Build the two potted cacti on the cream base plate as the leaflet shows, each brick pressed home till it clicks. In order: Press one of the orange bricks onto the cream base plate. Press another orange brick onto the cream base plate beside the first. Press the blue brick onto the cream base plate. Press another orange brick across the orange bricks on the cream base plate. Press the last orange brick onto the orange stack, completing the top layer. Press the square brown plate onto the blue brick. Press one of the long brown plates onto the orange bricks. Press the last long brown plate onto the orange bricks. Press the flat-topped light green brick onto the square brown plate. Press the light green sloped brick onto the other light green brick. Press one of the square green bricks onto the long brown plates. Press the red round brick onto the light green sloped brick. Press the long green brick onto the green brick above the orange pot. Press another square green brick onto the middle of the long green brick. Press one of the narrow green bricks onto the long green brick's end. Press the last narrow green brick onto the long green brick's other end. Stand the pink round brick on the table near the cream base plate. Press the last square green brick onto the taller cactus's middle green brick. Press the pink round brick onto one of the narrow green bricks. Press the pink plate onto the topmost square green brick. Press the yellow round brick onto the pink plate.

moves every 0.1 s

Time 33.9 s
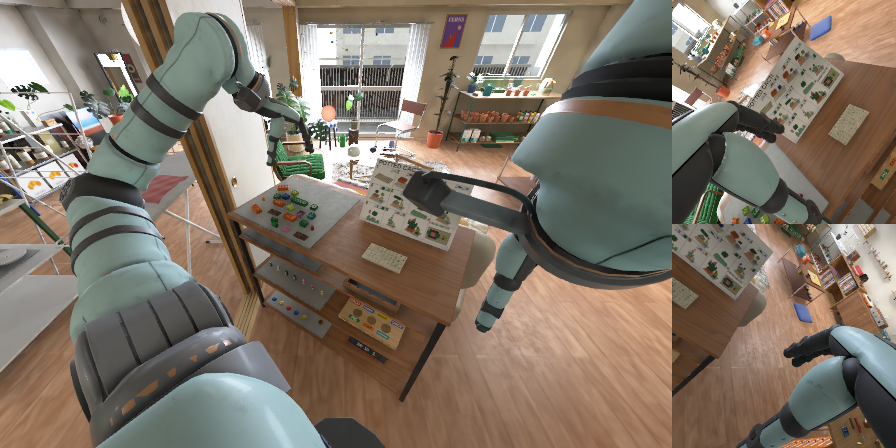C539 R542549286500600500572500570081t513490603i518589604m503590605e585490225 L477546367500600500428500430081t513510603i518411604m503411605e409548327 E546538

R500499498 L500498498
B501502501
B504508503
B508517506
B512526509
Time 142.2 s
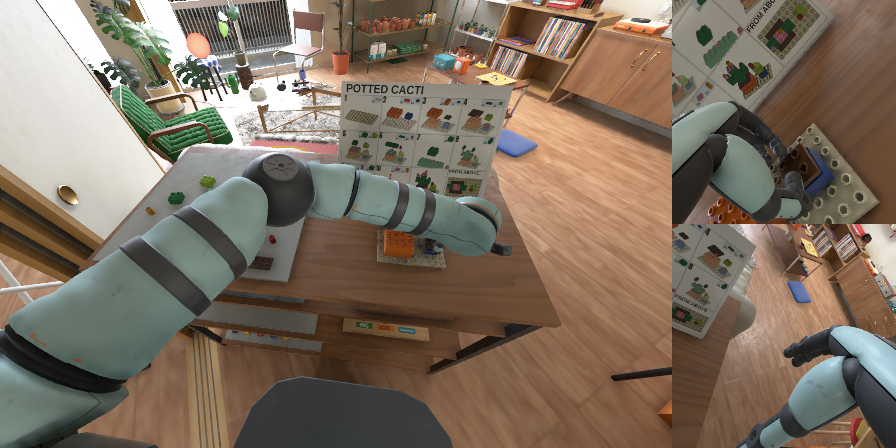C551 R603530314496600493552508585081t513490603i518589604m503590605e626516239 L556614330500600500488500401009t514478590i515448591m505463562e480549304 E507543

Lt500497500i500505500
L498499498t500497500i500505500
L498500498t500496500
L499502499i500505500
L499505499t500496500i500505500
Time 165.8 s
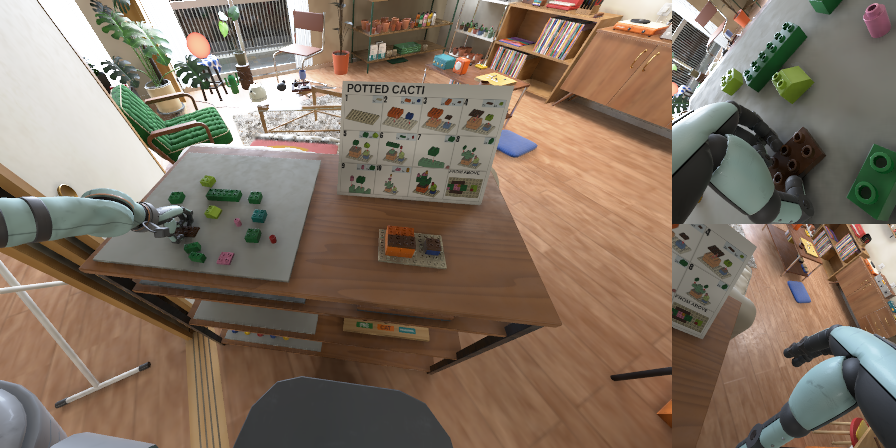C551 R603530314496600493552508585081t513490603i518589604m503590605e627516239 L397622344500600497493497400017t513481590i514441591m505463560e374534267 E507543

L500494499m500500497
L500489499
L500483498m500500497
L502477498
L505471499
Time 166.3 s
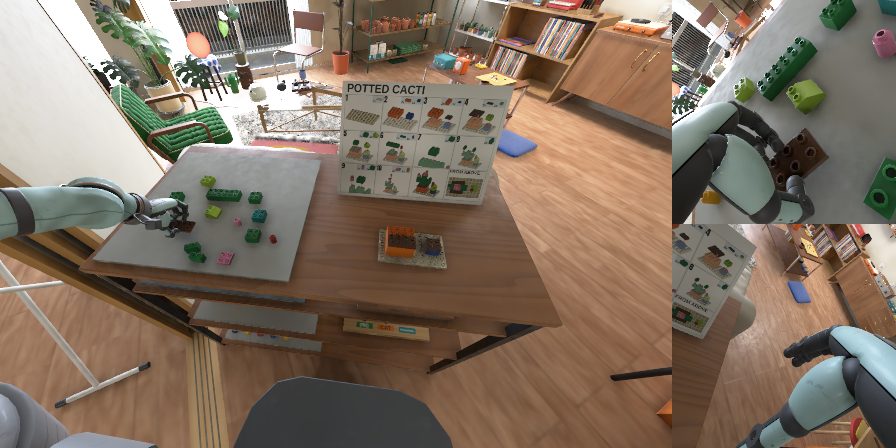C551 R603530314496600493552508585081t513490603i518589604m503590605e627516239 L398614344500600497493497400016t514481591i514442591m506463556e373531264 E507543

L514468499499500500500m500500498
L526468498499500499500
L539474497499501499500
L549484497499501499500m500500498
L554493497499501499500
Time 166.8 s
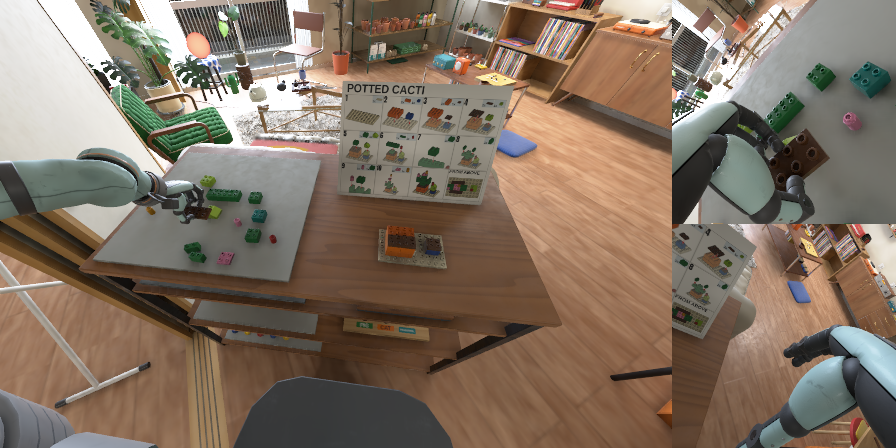C551 R603530314496600493552508585081t513490603i518589604m503590605e627516239 L418602343501600495492495400016t514481591i514442591m506463554e374528265 E507543

L555496497499501499500e513500529
L555497496499501498500e517499532
L554497496499501498500
L554497496
L555497496499501499500
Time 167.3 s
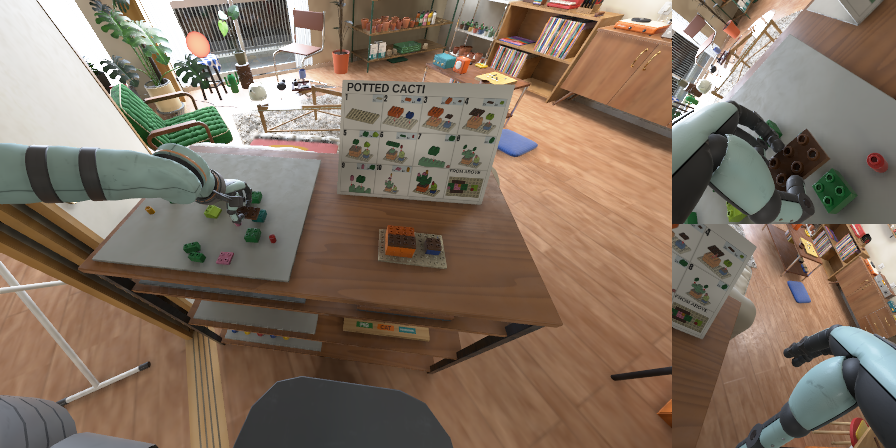C551 R603529314496600493552508585081t513490603i518589604m503590605e627516239 L448601342503600493490494401016t514481591i514442591m506463553e383529282 E507543

L555498496499501498500
L554498496
L555497496499501499500
L555497496499501498500
L554497496e544498527
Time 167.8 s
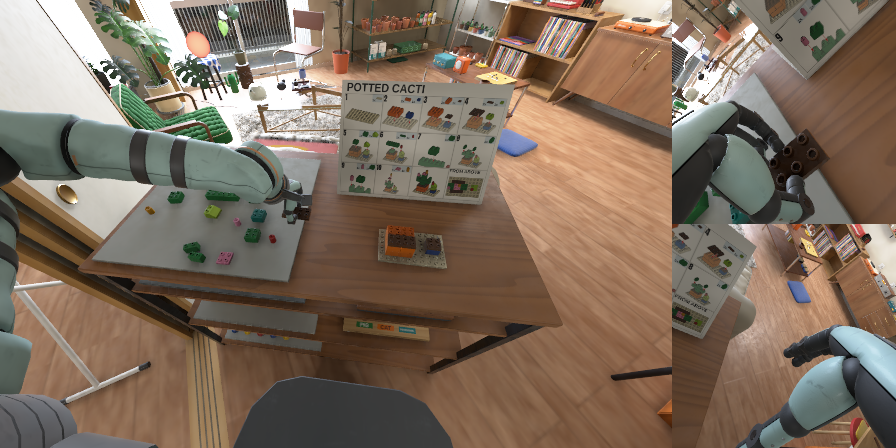C551 R603530314496600493552508585081t513490603i518589604m503590605e627516239 L479600340506599491489492401016t514481591i514442591m506463553e402530301 E507543

L554497496499501499500
L554497496499501499500
L554498496500501498500
L553497496500501498500
L553497496499501498500
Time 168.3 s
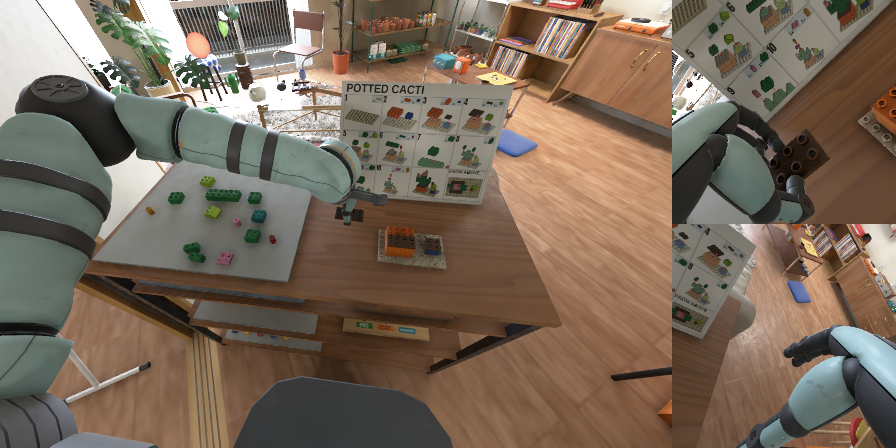C551 R603530314496600493552508585081t513490603i518589604m503590605e627516239 L509600338507599489487490401016t514481591i514442591m506463553e429531311 E507543

L553498496
L552499497500500498500
L547503497500501498500
L538509497500501498500
L526515498
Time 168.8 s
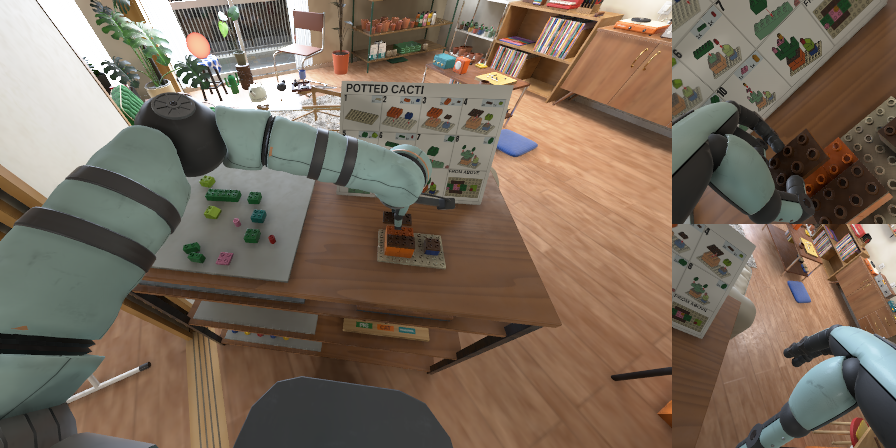C551 R603530314496600493552508585081t513490603i518589604m503590605e626516239 L535603337509599487486488402016t514481591i514442591m506463553e454535313 E507543

L514517499
L505515500
L500510500
L498505500500500499500
L498502499
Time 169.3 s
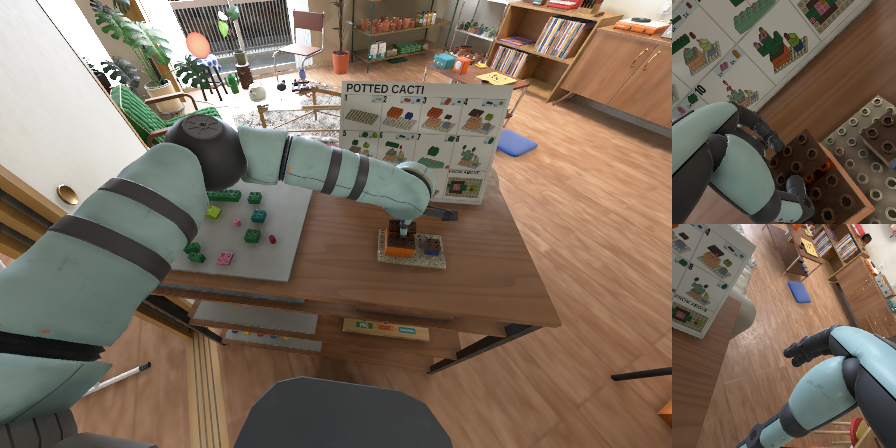C551 R603530314496600493552508585081t513490603i518589604m503590605e626516239 L538610337509599487486488402016t514481591i514442591m506463553e459541312 E507543

L499500499
hold
L499499499
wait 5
L497498499
hold
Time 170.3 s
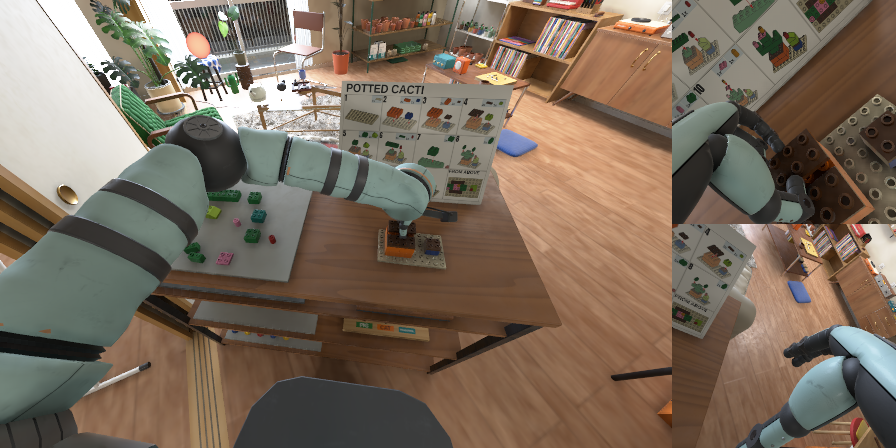C551 R603530314496600493552509585081t513490603i518589604m503590605e626516239 L538610337510599487486488402016t514481591i514442591m506463553e458541312 E507543

hold
hold
L499501498499500501500
L499503496498500502500
L498502497
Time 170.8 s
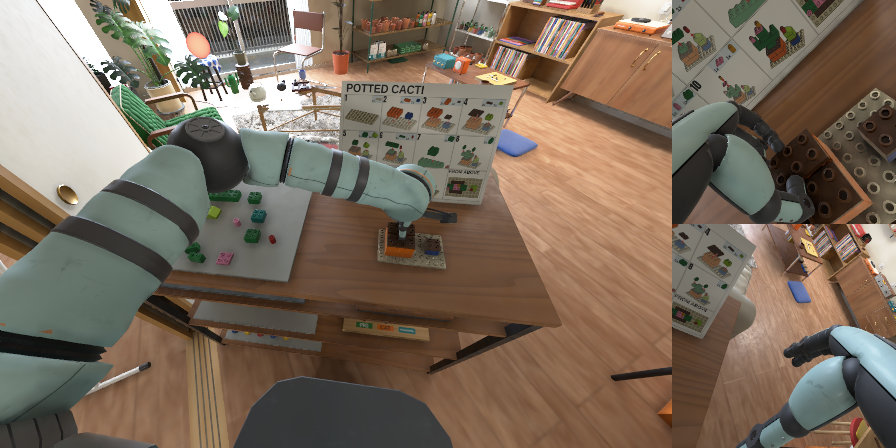C551 R603530314496600493552508585081t513490603i518589604m503590605e626516239 L537611336508599485486486402016t514481591i514442591m506463553e459542312 E507543

L498501498
L498500498
L499499497
L500499498
L501499500
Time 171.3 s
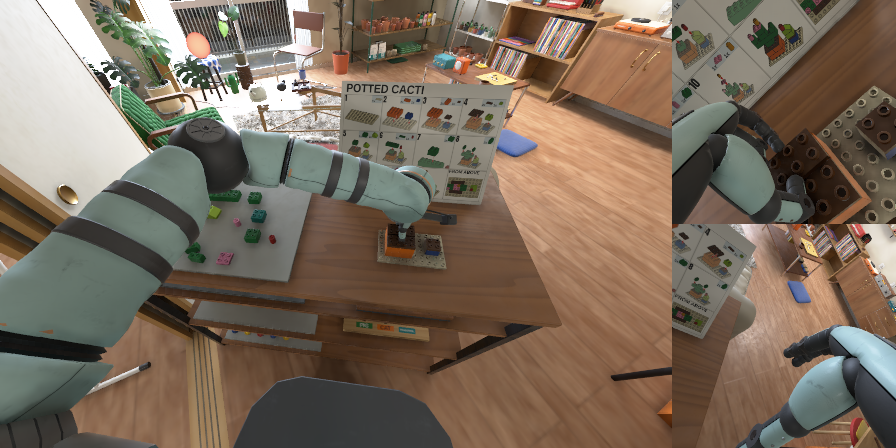C551 R603530314496600493552508585081t513490603i518589604m503590605e627516239 L537612336508599485486486402016t514481591i514442592m506463553e459542312 E507543

hold
L499499501
L498500500500499500500
L498500499
hold
hold
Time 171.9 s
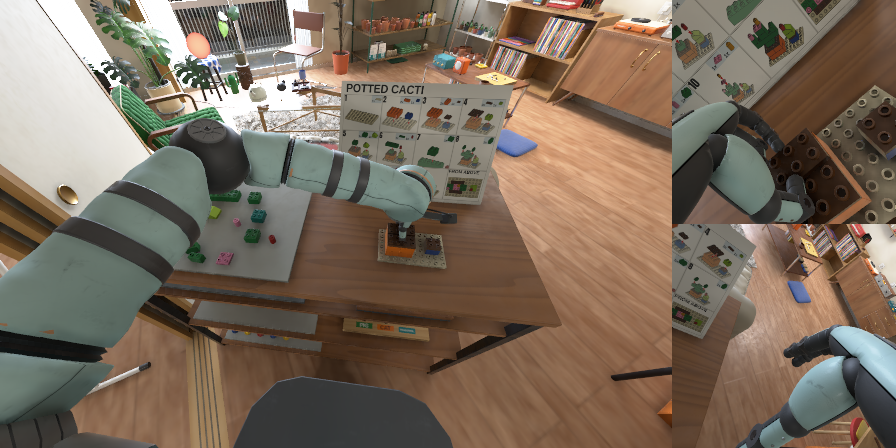C551 R603530314496600493552508585081t513490603i518589604m503590605e626516239 L537612336508599485487486402016t514481591i515441592m506463553e459542312 E507543

L499499499t500498499i500502499
L499498499t500500501i500501500
L499497499t500501500i500499500
L499496499501500500500t500502500i500498500
L499495499504500502500t500503500i500497500
L499494498508501504500t500504500i500496500m500500501
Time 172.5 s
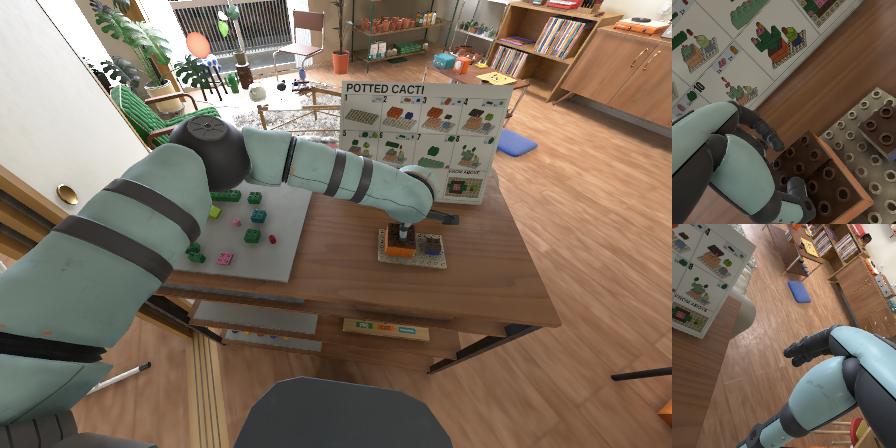C551 R603530314496600493552509585081t513490603i518589604m503590605e627516239 L538611336506599489487490401020t514483591i514439592m506463553e460541312 E507543

L499493497510501505500t499503500i499496500m500501505
L500493498510501505500m500501506
L500495498m500501506
L499497499502500501500m500500505
hold
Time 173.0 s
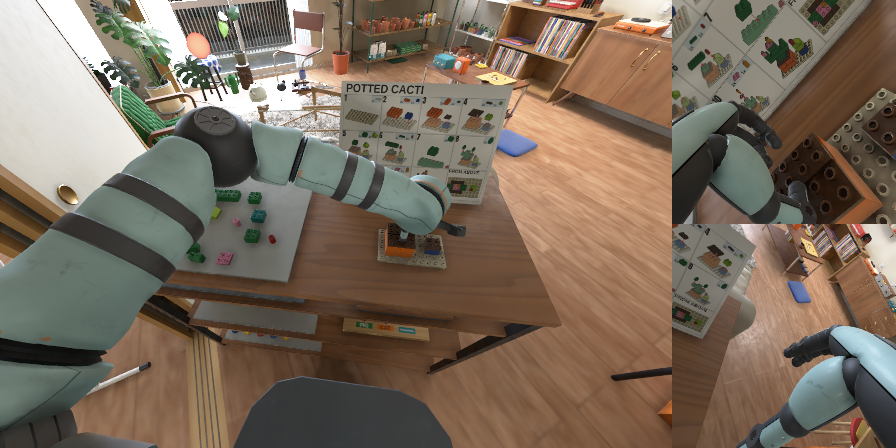C551 R603530314496600493552509585081t513490603i518589604m503590605e626516239 L537609336500600500486500401023t513486591i513436592m506464561e464538311 E507543

hold
Lt500497500i500503500
Lt501495500i501505500
hold
L498499499i501505500
L498500499i500505500
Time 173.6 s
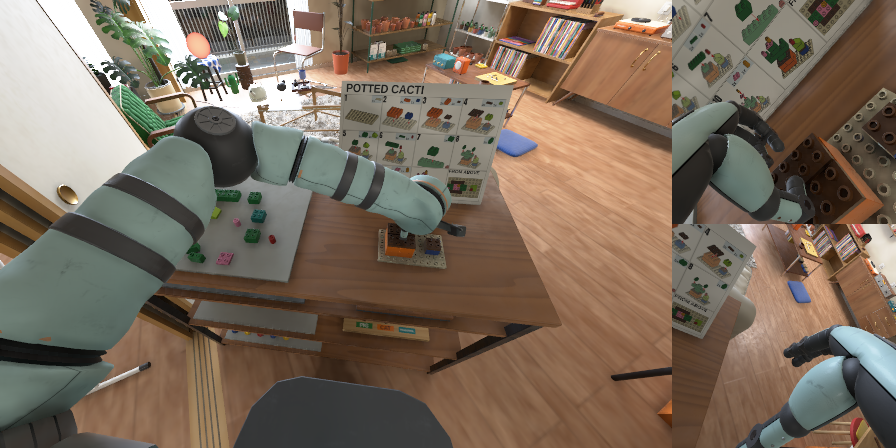C551 R603530314496600493552508585081t513490603i518589604m503590605e626516239 L537609336500600500486500401016t514481591i514441592m506464562e464538311 E507543

L498500499t500498499i500505500
Lt500497499i500505500
Lt500497500i500505500
Lt500497500i500505500
L498499499t501497500i501505500
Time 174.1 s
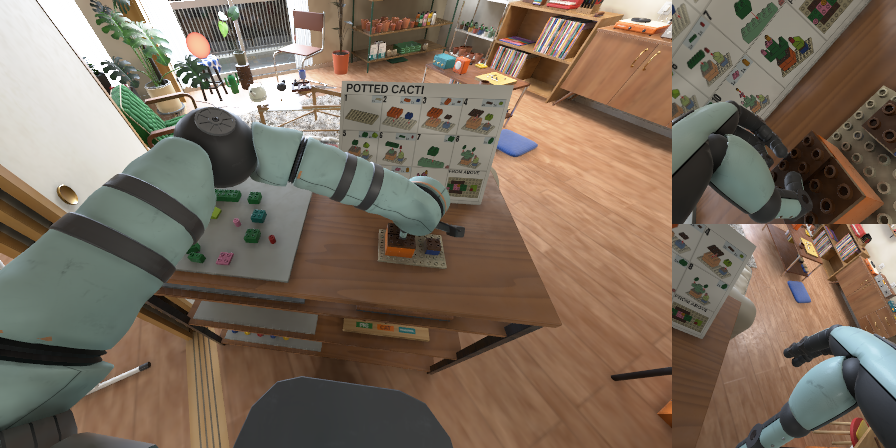C551 R603530314496600493552508585081t513490603i518589604m503590605e626516239 L537609336500600500486500401009t514478591i515448592m506464562e464538311 E507543

Lt501496500i501505500
L498499499t500496500i500505500
L498502499t500496500i501505500e502502500
L499506499t500497500i501505500e503503499
L499508499t500497500
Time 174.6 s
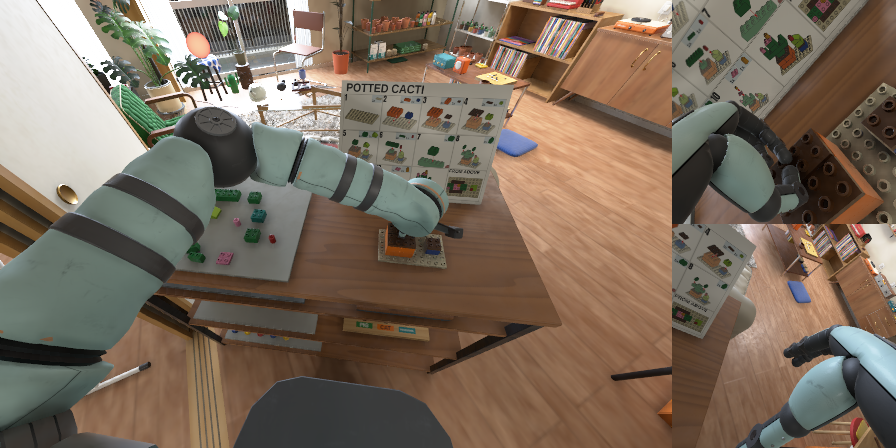C551 R603530314496600493552508585081t513490603i518589604m503590605e627516239 L537610337500600500486500401000t515472590i516455592m506464562e464538311 E507543

L499511499t500497501
L499513498t500497501
L499511499t500498502
L500511500t500498503
L500509501t500499503
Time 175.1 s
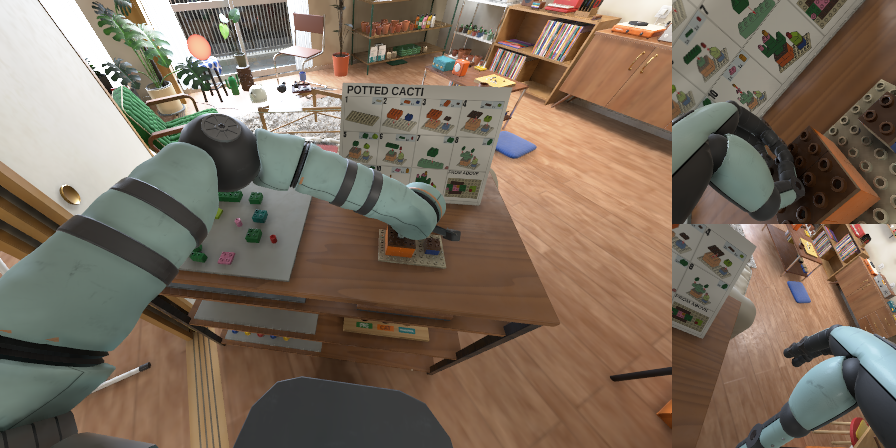C551 R603530315496600493552508585081t513490603i518589604m503590605e627516240 L537612338500600501486501401000t514468588i517458591m506464562e465540312 E507543

L500503501
L500494501t500499503
L500486501t500498502
L499480499t500496501
L498484496t501499499i500502498
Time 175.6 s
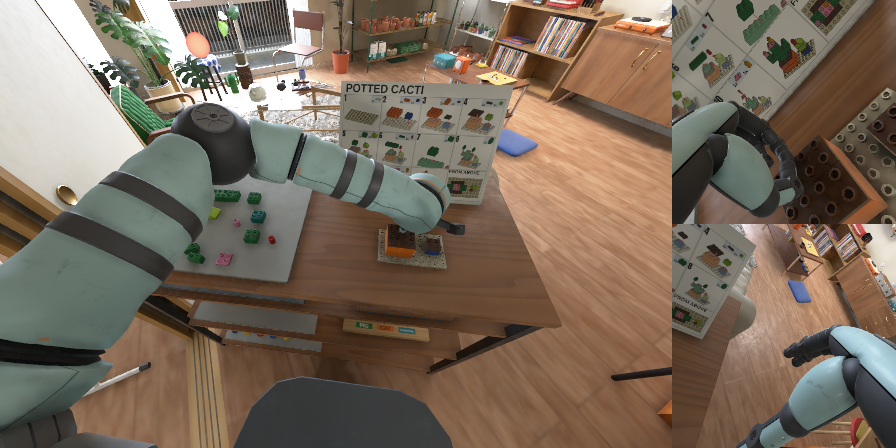C551 R603530314496600493552509585081t513490603i518589604m503590605e626516238 L537607336500600500486500401000t514466591i516457592m506464562e463536310 E507543

Lt501497498i501505497m500500499
Lt501494496i501508495m500500497
L499499500t501493496i501508495
Lm500500497
Lt501495498i500505497m500500497
